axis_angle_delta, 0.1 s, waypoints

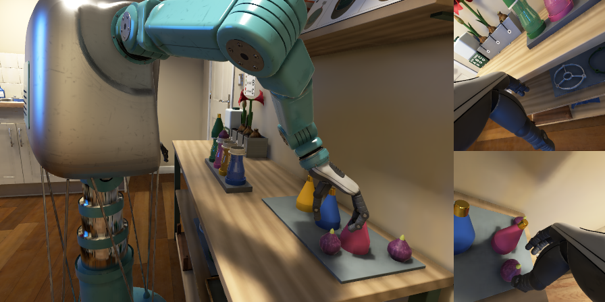R 355 -555 90, 0 0 -100, 41 -91 0, 57, tips 15 11 124, 21 82 126, 4 83 125. L 311 302 17, 0 0 -100, -100 0 0, 96, tips 15 12 123, 21 -106 124, 4 -106 125. Base. Camera -186 -795 368, 63 74 -24, 77 -64 5

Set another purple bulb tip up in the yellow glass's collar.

right position: -0.1 0.0 -3.2; gripper: 5.6; thumb: 0.0 0.2 0.0; index: 0.0 -0.1 0.0; middle: 0.0 -0.1 0.0
base: 0.0 0.0 0.0
